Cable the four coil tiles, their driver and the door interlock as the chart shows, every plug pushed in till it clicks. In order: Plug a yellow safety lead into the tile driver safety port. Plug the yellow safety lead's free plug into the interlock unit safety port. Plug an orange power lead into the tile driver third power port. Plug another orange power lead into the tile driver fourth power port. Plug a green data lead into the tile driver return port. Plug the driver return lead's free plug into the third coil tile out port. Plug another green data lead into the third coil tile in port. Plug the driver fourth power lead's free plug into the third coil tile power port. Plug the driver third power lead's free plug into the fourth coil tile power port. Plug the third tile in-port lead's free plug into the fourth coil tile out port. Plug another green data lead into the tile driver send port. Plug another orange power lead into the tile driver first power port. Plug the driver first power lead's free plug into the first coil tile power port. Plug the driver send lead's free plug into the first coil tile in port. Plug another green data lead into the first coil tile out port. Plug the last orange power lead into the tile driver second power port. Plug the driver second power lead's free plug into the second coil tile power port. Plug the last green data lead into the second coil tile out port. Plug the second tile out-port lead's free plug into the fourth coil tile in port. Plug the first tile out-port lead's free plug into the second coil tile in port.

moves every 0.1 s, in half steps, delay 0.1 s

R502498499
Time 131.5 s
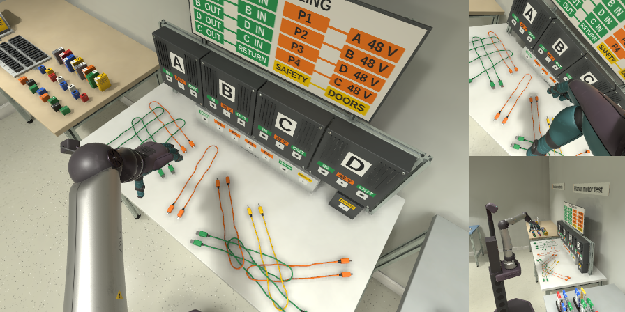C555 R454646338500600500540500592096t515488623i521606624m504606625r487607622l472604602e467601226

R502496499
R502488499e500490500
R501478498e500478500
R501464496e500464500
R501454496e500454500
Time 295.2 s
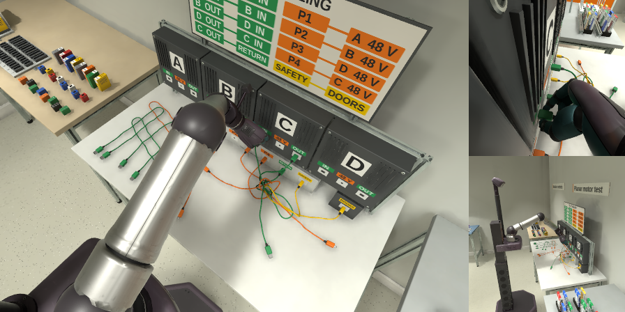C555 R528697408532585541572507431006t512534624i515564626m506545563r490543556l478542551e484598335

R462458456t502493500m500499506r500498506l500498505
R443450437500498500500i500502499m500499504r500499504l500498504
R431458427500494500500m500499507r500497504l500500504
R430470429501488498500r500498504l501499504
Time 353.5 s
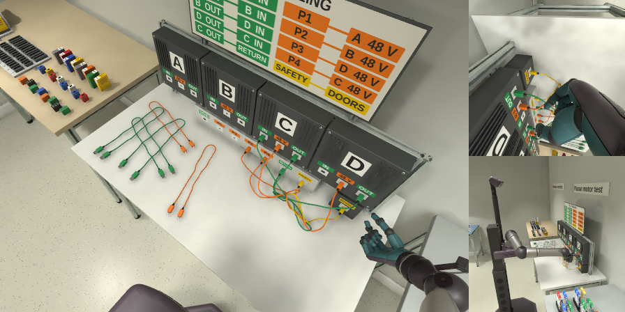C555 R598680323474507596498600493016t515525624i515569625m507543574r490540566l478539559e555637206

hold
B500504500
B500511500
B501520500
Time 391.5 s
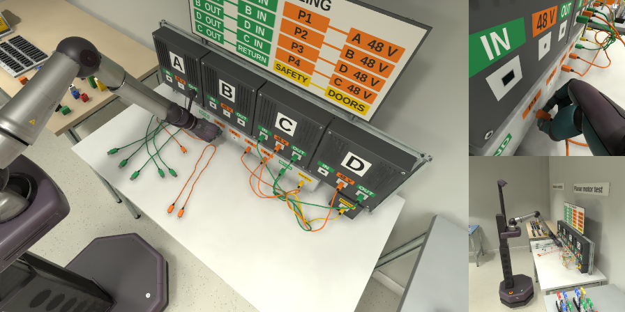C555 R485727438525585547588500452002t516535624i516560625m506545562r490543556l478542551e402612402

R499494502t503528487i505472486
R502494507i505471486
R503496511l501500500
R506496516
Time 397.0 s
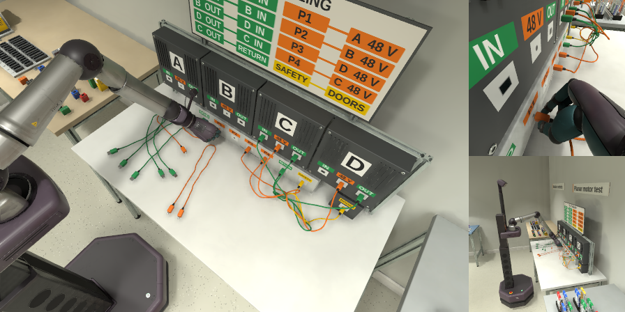C555 R486726438535582545578500438004t513531624i516555626m506545563r490543556l478542551e404614402

R507498519
hold
hold
hold
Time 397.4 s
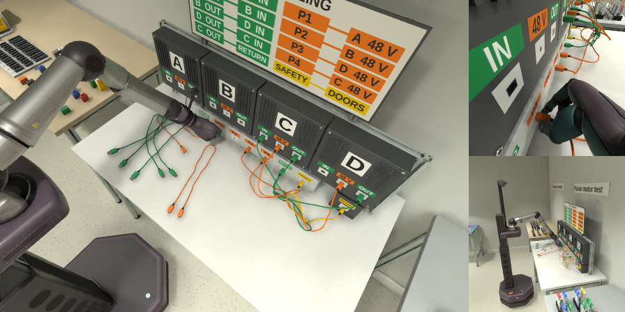C555 R487726439535582545578500438003t512532623i516555626m506545563r490543556l478542551e405614401

R501498504t506522492i505476489
R499498496t502508498i501491497
R497498495t500499500i500501500
R497496495t500497500i500503500
R494490490t500495500i500504500
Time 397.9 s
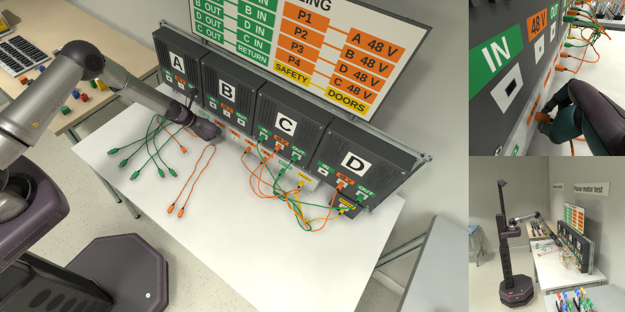C555 R487726439535582545579500438006t512530624i516557626m506545563r490543556l478542551e404613402

R488480482t501491500i499513498m500498503r500498504l501498502
R474468468t502494500m500499504l501497503
R461458454t502500500i499507499m500499507r500498507l501498505
R449458445500502500500r500500504e444446509
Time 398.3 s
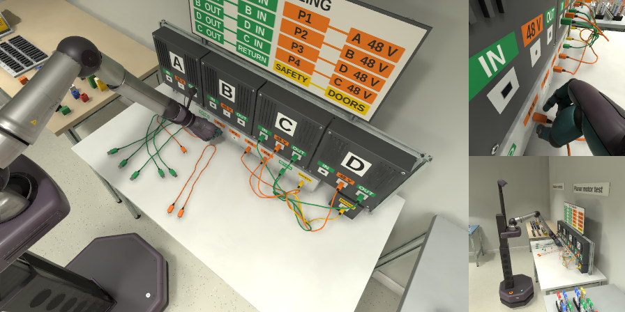C555 R485723436535582546579500439019t514522624i515568625m507544566r490541559l479539554e400608402

R441462442500504500500t501503501r500500502
R441472451500510500500m500500502r500500502l500500502
R445480460500518500500m500500502
R450488472500528500500m500500502l500500502
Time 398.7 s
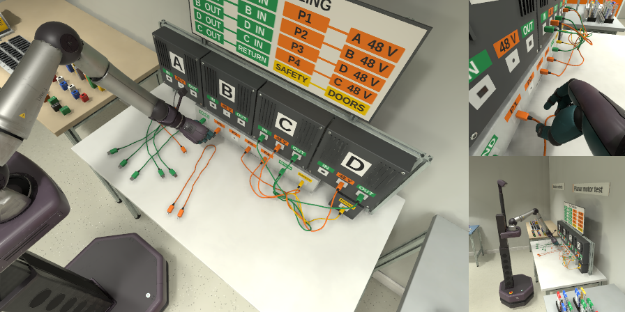C555 R476718428537582545577500436015t515526625i515568625m507543571r490541563l479539557e392601403

R451494480500536500500m500500502r500500502l500500502
R453500489500542500500m500500502
R455504496499544502500m500500502
R457508499499546502500r500499501
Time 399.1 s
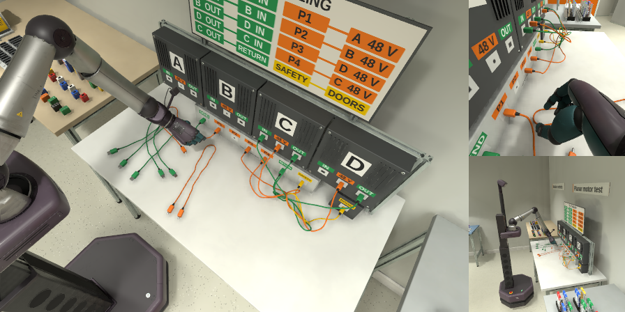C555 R468717425545581537564500423015t515526625i515568625m507543573r490541565l478539559e392599402

R458508501499548502500
R460508502499546502500
R462506504500544500500
R464506503500542500500e504530509
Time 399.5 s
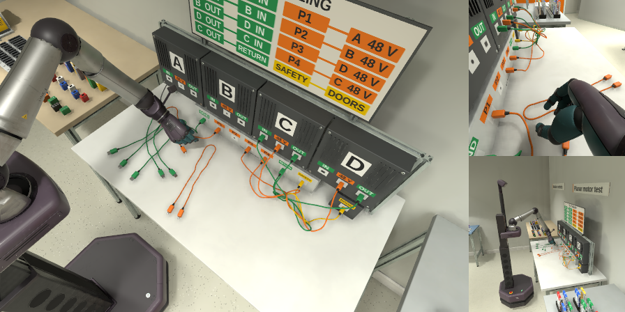C555 R462718425552582525542500409015t515526625i515568625m507543574r490540566l478539559e394602403

R466506501500540500500e502528509
R470504502499536502500e504528507
R471504500499536502500
R470504502500536500500
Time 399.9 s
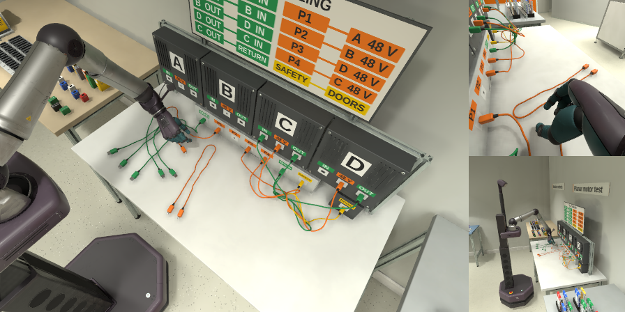C555 R457719425556582513522500402015t515526625i515568625m507543574r490540566l478539559e395606404

R468506502500540500500
R466506503500542500500
R466506503500544500500
R464508503500546500500
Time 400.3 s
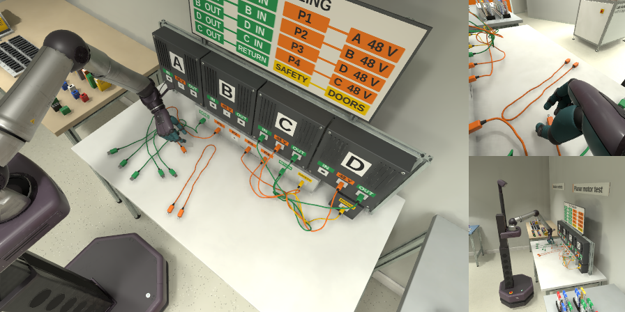C555 R452720426558582500500500400015t515526625i515568625m507543574r490540566l478539559e396611405

R464508503500546500500e530548496
R464510503500550500500e545556487
R466512501500550500500e553560481
R478516498500544500500e544560483
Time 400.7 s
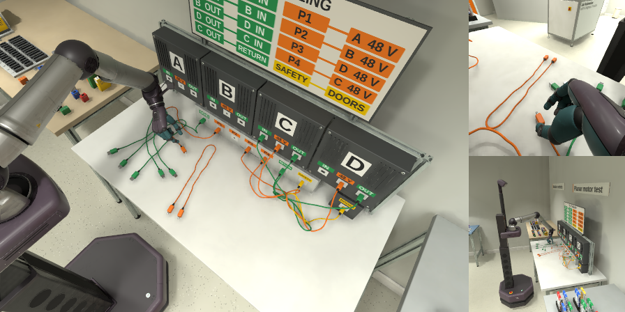C555 R446721426556582485474500403015t515526625i515568625m507543574r490540566l478539559e402619404

R487520494500534500500e535556487
R498524491500522500500
R505524491
R506516491502506501500
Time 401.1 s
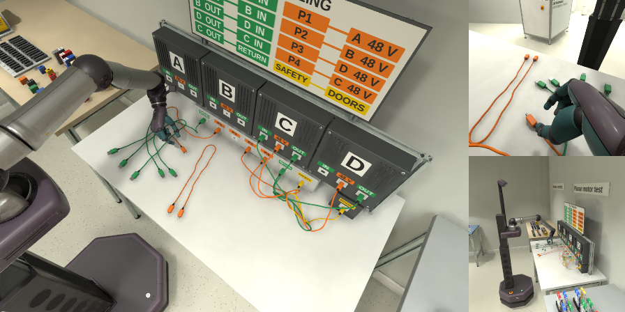C555 R444725425552582475457500410015t515526625i515568625m507543574r490540566l478539559e406627402

hold
hold
hold
R501500498500500500500
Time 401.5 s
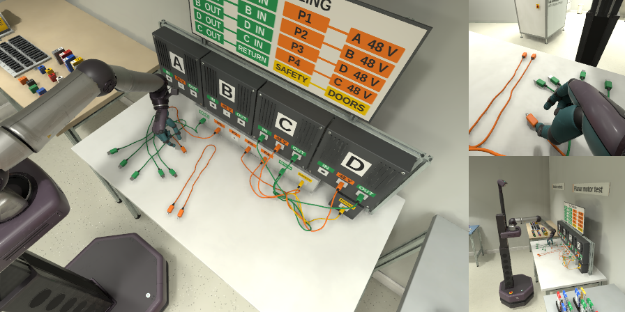C555 R445726425552582475456500410015t515526625i515568625m507543574r490540566l478539559e407628402

hold
hold
hold
R513518491500504500500
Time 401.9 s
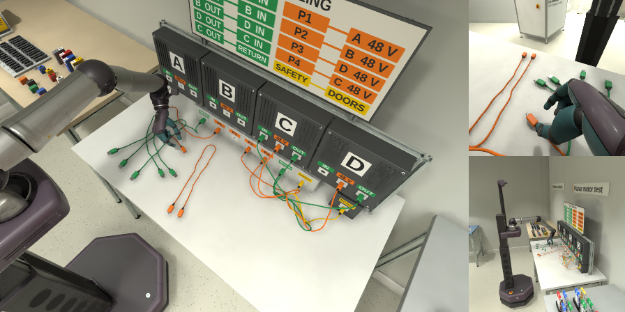C555 R445727425552582475456500410015t515526625i515568625m507543574r490540566l478539559e407628402

R525538486499508502500
R534550480
R534550480500506500500
R523534484
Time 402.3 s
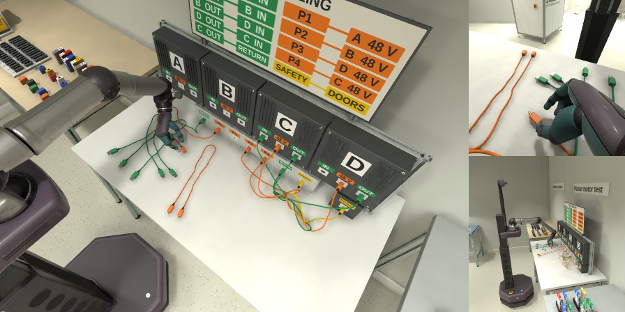C555 R448732423550582473453499412015t515526625i515568625m507543574r490540566l478539559e409636400

R513520489
hold
hold
hold
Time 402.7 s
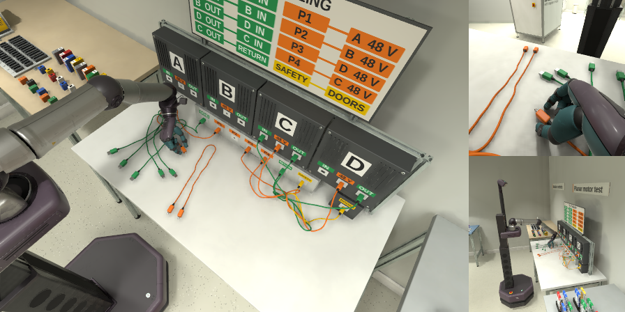C555 R450735422550582472452500412015t515526625i515568625m507543574r490540566l478539559e409639400

hold
Rt500506500i500496501
hold
Ri500495500
R499500498t499505500i501493500
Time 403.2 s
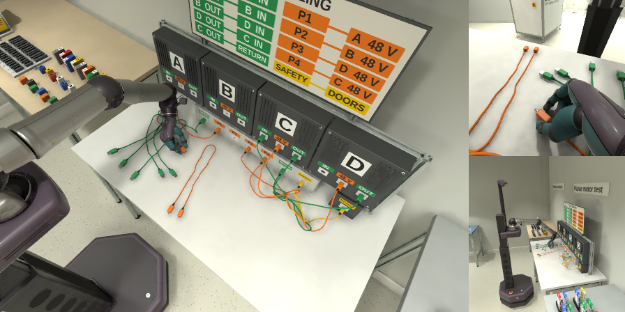C555 R451735422550582472452500412008t516531625i515565626m507543574r490540566l478539559e409639400

Rt499505500i501493500
Rt499503500i500495500
Rt500508497i501492497m500500499r500500499
Rt500515494i502485494m500500497r500500497l501500498
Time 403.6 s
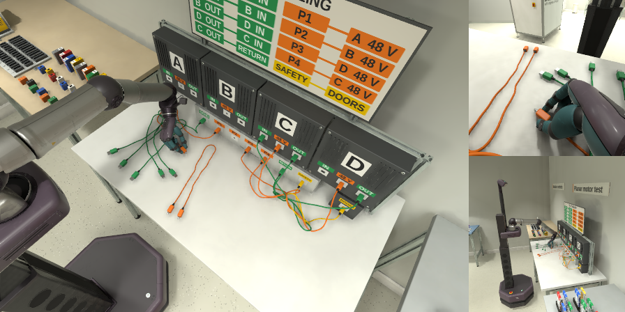C555 R451735422550582472452500412005t516533625i515561626m507543574r490540566l478539559e409639400

Rt501521492i503480492
Rt500514495i502488495m500500497r500500497l501501497
Rt500508498i501493498m500500497r500500497
Rm500500497l501500497
Rt500507498m500500497r500500497l500500498
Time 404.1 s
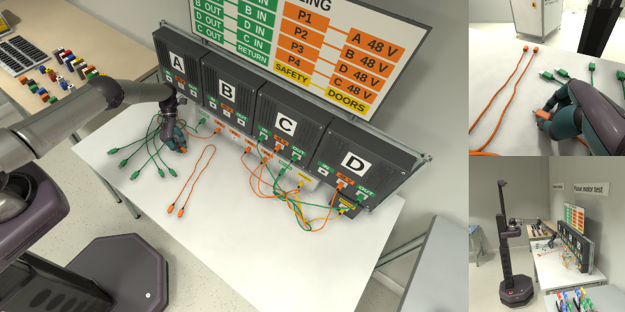C555 R450736422550582472452500412002t516535624i515560625m507543570r491540562l479540556e409639400

Rm500500497r500500497l500500498
hold
Rm500500497r499501497l500501498
hold
R501492496t501510497i502490497m500500497l500501498
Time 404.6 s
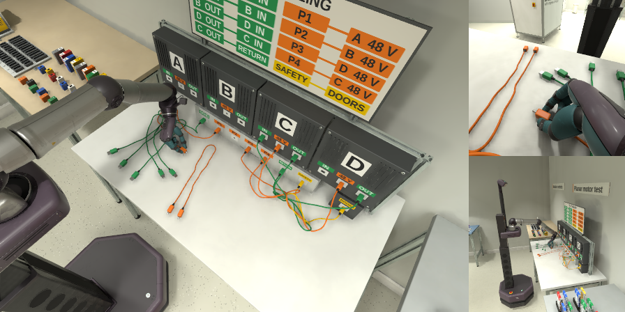C555 R450736422550582472452500412003t516534624i515561626m507544565r490541558l479541553e409639400

R504478495i502489496m500501498r500501499
R514462481t501511497i502488496l500501499
R530448458r500502499
R547444434
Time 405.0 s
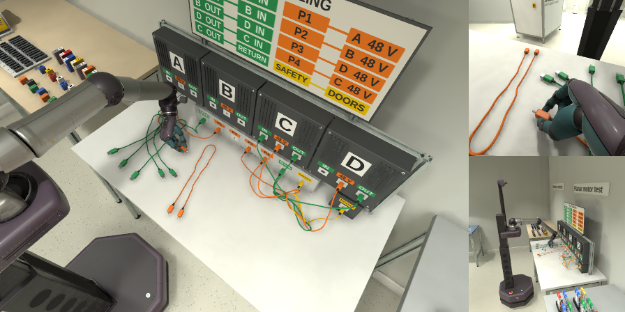C555 R452731420550582472452500412003t516534624i516560625m507545563r490542556l478542551e411633399

R562448415500498500500e542412468
R560454419499492502500
R546458438499484502500
R522460471500474500500
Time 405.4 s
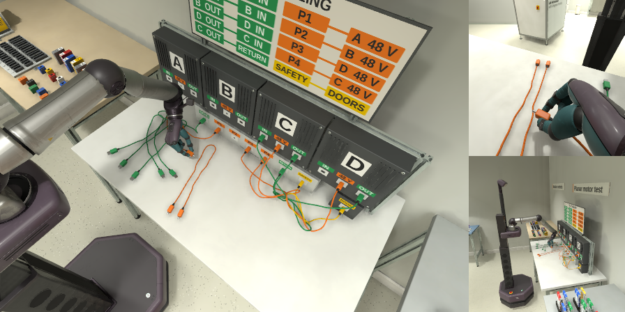C555 R461724408551582474455500411003t516534624i516560625m507545563r490543556l478542551e417620394

R498462506500462500500
R479464532500454500500
R468464547500450500500
R464464555501448498500
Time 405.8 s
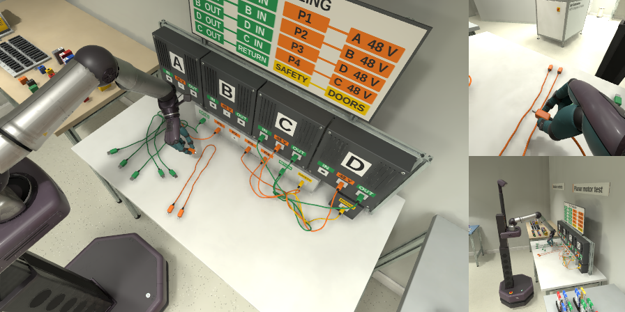C555 R460718411555582486476500403003t516534624i516560625m507545563r490543556l478542551e413610395

R464466556501448498500
R464466556501448498500
R464466556500448500500
R464466556500448500500
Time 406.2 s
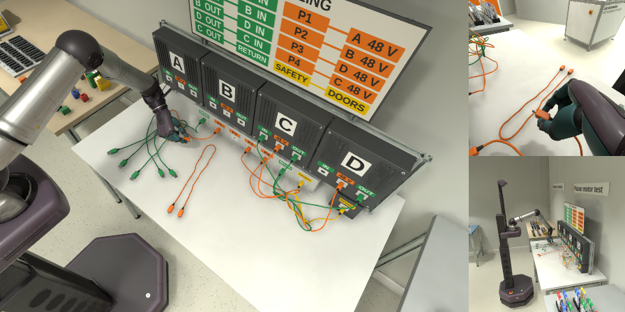C555 R455713421558582502504500400003t515535624i516560625m507545563r490543556l478542551e406602398

R464466556500448500500t502512496
R464466556501448498500e453456506
R466464557501448498500e453458504
R466466555501446498500
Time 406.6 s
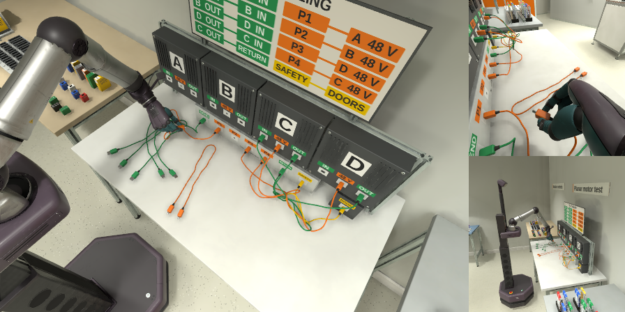C555 R449708431555581519532500405003t515535624i516560625m507545563r490543556l478542551e399595398

R466466557500446500500
R466466557500446500500
R466466557502448501500
R466466557502448501500
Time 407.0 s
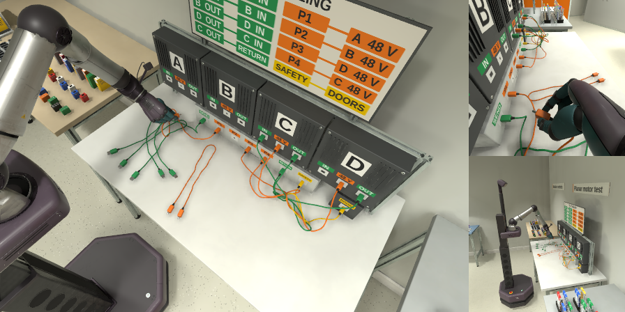C555 R443703441547581534558500419003t515535624i516560625m507545563r490543556l478542551e393589397

R468464558502448501500
R470466556500448500500t503511497
R473468559501450498500
R485474562501456498500
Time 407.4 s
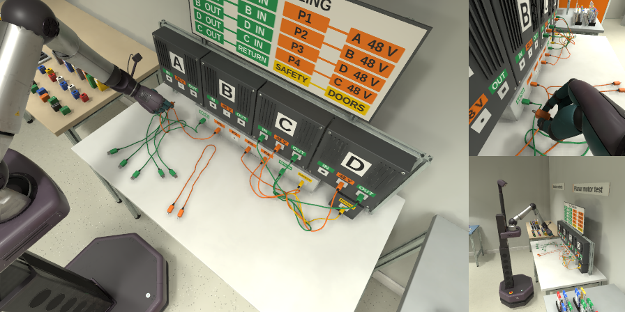C555 R438697451536581546579500438003t516535624i516560625m507545563r490543556l478542551e390583395

R500482566502464501500
R518492565502474501500
R529500560
R529504545
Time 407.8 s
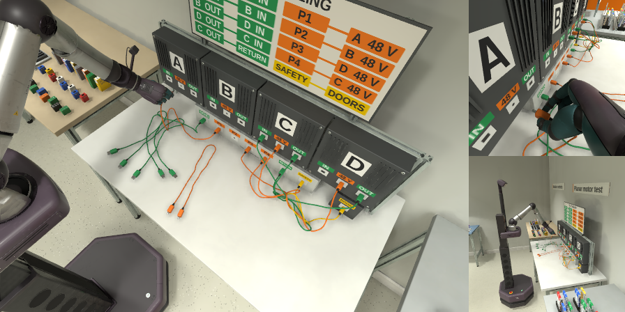C555 R439696462528581551588500452003t516535624i516560625m507545563r490543556l478542551e391584396

R519502528
R509500511500498500500
hold
hold
